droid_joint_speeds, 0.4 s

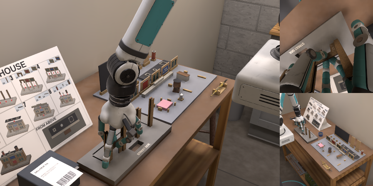R joints -43 44 110 -12 22 52, 443 326 79, 10 -2 -99, 99 2 10, 7, tips 0 -10 145, 89 -29 145, 7 10 147, -8 9 148, -89 -29 145. Torso joints 865. Base. Camera -16 952 690, 45 -74 -49, -84 -54 4

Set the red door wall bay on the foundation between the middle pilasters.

[0.03, -0.30, 0.05, 0.10, 0.24, -0.14, 0.84, 0.000, -0.016, 0.004, 0.047, -0.017, -0.032, 0.009, 0.009, -0.002, -0.006, 0.009, -0.002, -0.047, -0.015, -0.032, 0.000, 0.000, 0.000, 0.000]
